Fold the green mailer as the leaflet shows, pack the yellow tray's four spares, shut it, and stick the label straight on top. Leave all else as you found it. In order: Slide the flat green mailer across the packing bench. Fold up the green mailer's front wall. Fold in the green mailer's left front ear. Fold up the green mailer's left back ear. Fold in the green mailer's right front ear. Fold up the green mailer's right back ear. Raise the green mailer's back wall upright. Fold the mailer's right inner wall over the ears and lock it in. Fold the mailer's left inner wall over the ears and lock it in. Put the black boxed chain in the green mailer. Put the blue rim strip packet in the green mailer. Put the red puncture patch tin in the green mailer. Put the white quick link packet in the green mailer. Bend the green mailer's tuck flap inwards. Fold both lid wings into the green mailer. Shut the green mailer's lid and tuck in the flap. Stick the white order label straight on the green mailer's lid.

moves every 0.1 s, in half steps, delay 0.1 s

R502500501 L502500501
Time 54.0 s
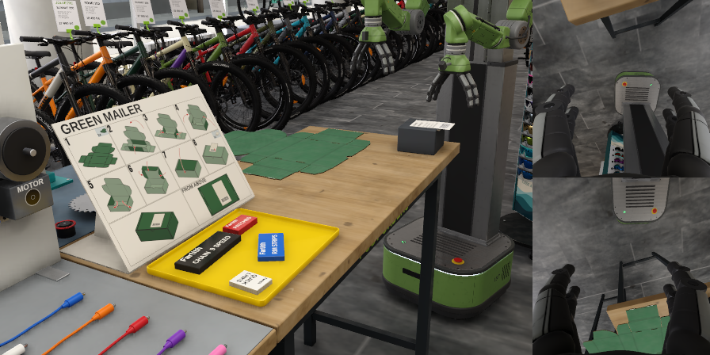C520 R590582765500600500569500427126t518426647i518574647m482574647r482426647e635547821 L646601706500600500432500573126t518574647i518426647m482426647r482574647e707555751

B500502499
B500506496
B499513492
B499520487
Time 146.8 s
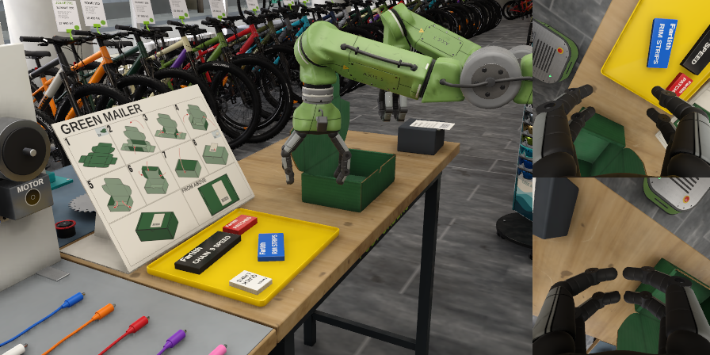C520 R579593615497600504508504400004t518489631i518509631m482510630r482492631e646556581 L518595517497600498400497505080t519549647i518453647m482453647r482548647e594544492

R575488580506430500500t500504500i500496500m500495500 L439500476501568496500t500502500i500501500m500501500r500499500
R575486580506430500500t500504500i500497500 L455500483503552497500t500498500i500499500m500499500r500501500
R575486580506428500500t500500499i500499499m500499499r500502499 L479498490501526499500
R573486577506430500500t500502498i500495497m500496497r500506497
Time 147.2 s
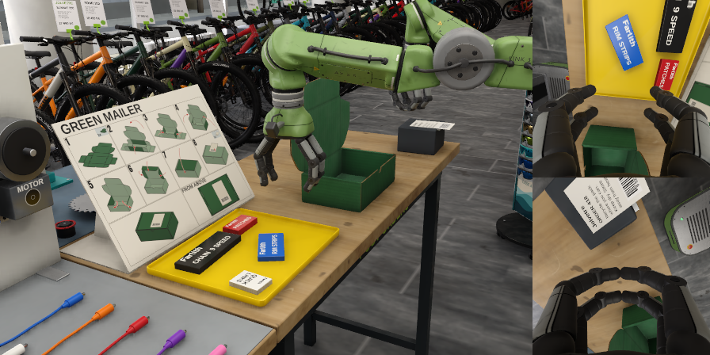C520 R594590633493600505556508418000t518493631i518506631m482507631r482494632e656555586 L507596513501600500411501545075t519547647i518456647m482456647r482544647e582536491

R567486572506436500500
R553490555506452500500 L503498500500498503500
R527494527503476500500t500502499
hold
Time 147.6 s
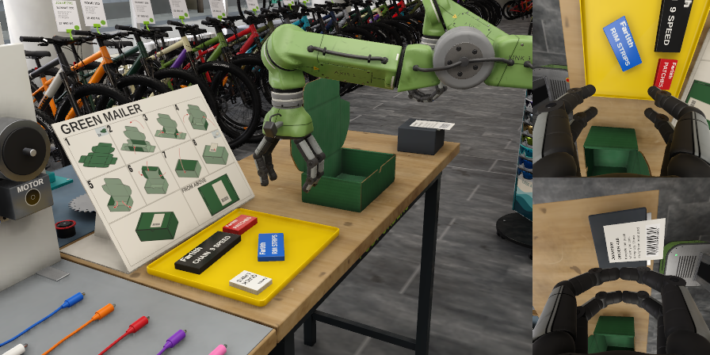C520 R607588646491599505584511447000t518492630i518505630m482507631r482495631e663552591 L507595512500600500411500545073t519545647i518456647m482456647r482545647e581535491

Rm500496498r500504497
R500500497501500499500i500497498
L504498499
Rm500497498r500503498
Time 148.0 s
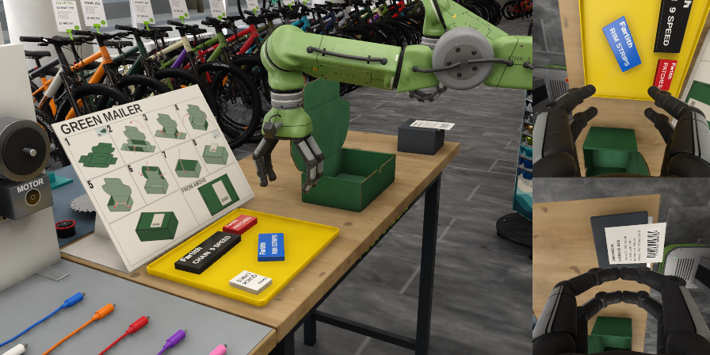C520 R606588646491599505585510448000t518492630i518505630m482507631r482495631e663552591 L506596512500600500411500545073t519545647i518456647m482456647r482545647e581536491

B502503500
Rt500501499e501488496 B507512500
Re503482494 B514525500
B521537500
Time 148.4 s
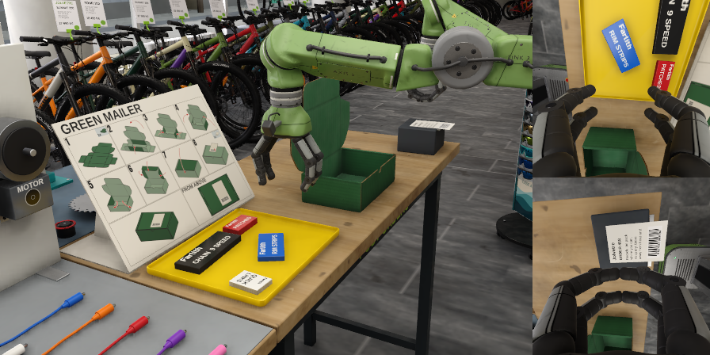C520 R605588646491599505585511448000t518492630i518505630m482507630r482495631e661551590 L505595512499600499411499545073t519545647i518456647m482456647r482545647e580536490

B527546500
B529551500
B529551500
Rm500498498 B527547500
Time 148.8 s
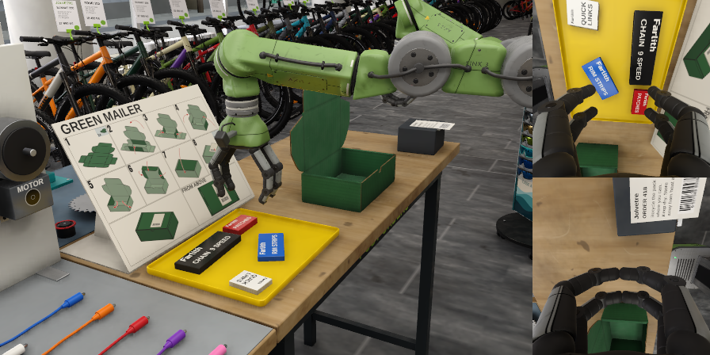C520 R582588633492600506585510448000t518492630i518505630m482507630r482495631e643550580 L483596499500600500411500545073t519545647i518456647m482456647r482545647e561535480

Rr500502497 B523539500
Ri500498499r500502498 B516528500
B508515500
hold
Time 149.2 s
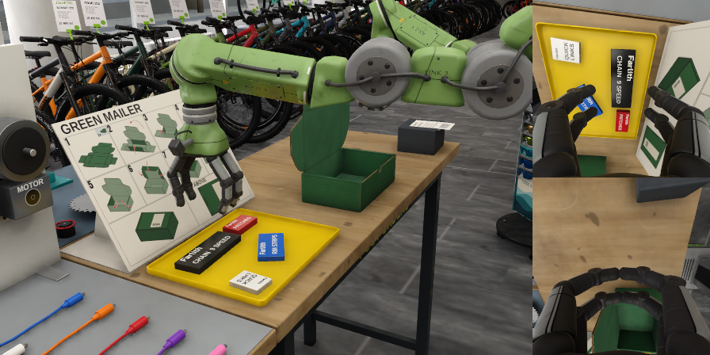C520 R567588625492599506585510448000t518492630i518505630m482507630r482494630e626550570 L467596491500600500411500545073t519545647i518456647m482456647r482545647e544536470

Rm500498499
Re497490497
hold
hold
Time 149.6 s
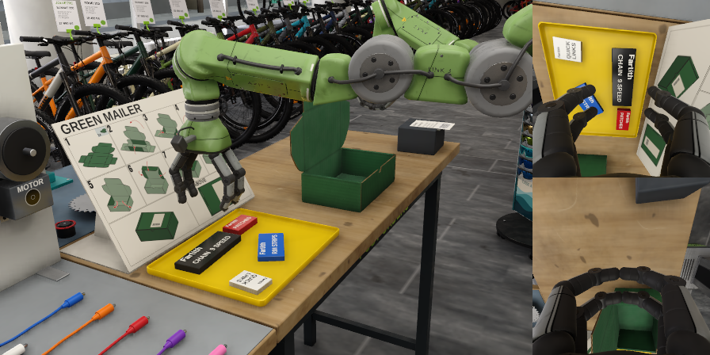C520 R569588625491599505585510448000t518492630i518505630m482507630r482494630e625550569 L469595492499600500411500545073t519545647i518456647m482456647r482545647e543536470

hold
hold
Rt500501499
hold
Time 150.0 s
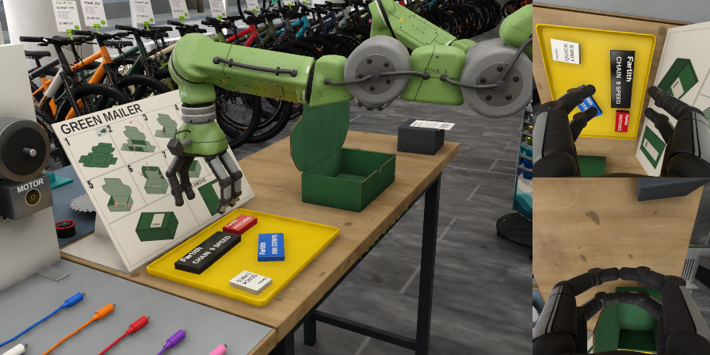C520 R567588625491599505585510448000t518492630i518505630m482507630r482494630e625549569 L467596491500600500411500545073t519545647i518456647m482456647r482545647e543536470

R506498500
L501518499
L500554497
L499580496
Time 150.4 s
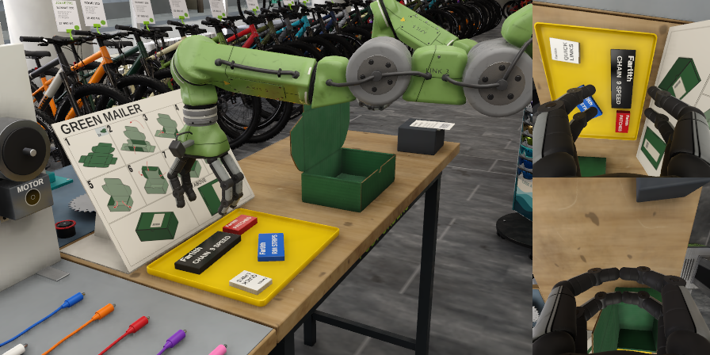C520 R568588625491599505585510448000t518492630i518505630m482507630r482494630e625549569 L468598491500600500411500545073t519545647i518456647m482456647r482545647e543536470

L499586496500502500500
L499578496
L501564499501500501500
L503542500
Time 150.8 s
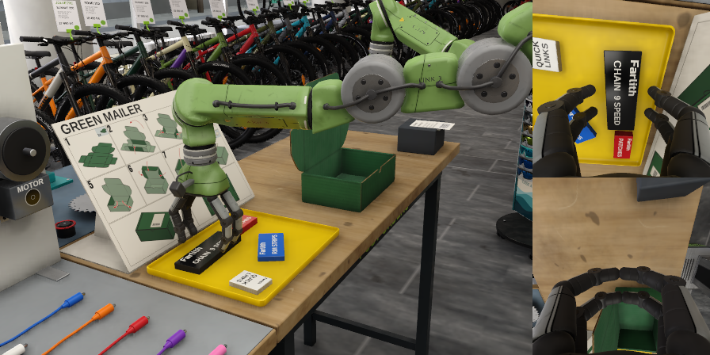C520 R567588625491599505585510448000t518492630i518505630m482507630r482494630e625549569 L467616490501600499411501546073t519545647i518456647m482456647r482545647e541543470

L503518500
hold
hold
Lt500495500i500506500m500506500r500494500
Lt500489500i500511500m500511500r500489500
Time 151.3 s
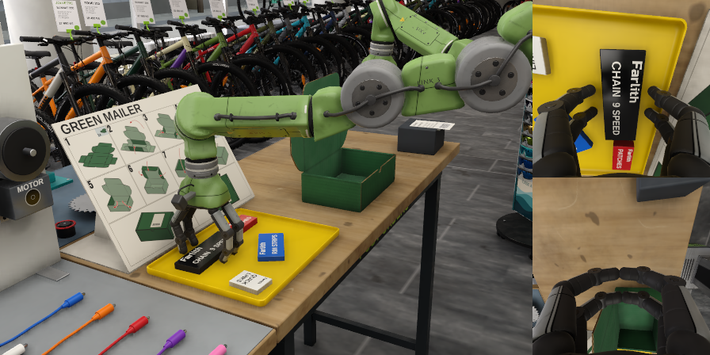C520 R568588625491599505585510448000t518492630i518505630m482507630r482494630e625549569 L467620491500600500411500546073t519545647i518456647m482456647r482545647e541545470

Lt500489500i500512500m500512500r500488500
Lt500499500i500502500m500502500r500498500
Rm500499499r500502499 Lt500494499i500509499m500509499r500491499
Lt500490498i500515497m500515497r500485497
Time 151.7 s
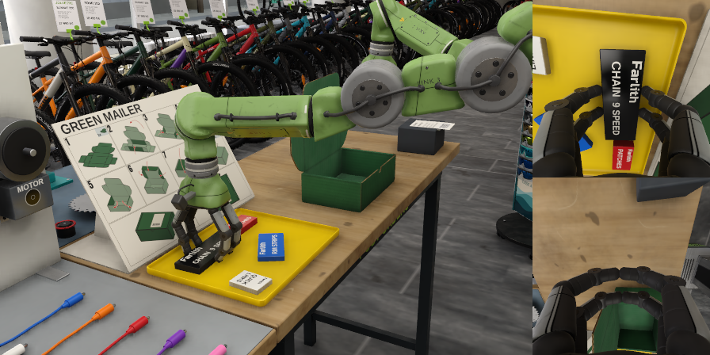C520 R568588625491599505585510448000t518492630i518505630m482507630r482494630e625549569 L467620491500600500411500546054t519535647i518465647m482465647r482535647e541545470

Lt500487497i500518496m500518496r500482496
Rm500498499
Lr500483496
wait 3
L503496497
hold
L503494497
hold
hold
